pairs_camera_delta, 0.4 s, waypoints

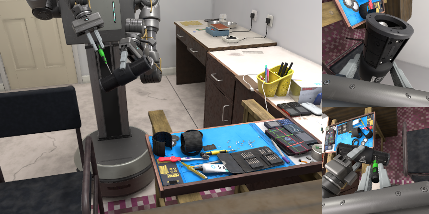R -238 -230 1093, 43 90 -1, -88 42 -24, 16. L -127 -136 1100, -9 92 -37, -39 -38 -84, 69. Camera 611, -3 -89 -46

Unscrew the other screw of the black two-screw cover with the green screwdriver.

R: position x=-1 y=-2 z=+0 rotation rx=+0.1 ry=+0.1 rz=+0.0 grip=-16 | L: position x=-1 y=-2 z=+0 rotation rx=-0.2 ry=+0.0 rz=+0.5 grip=-19
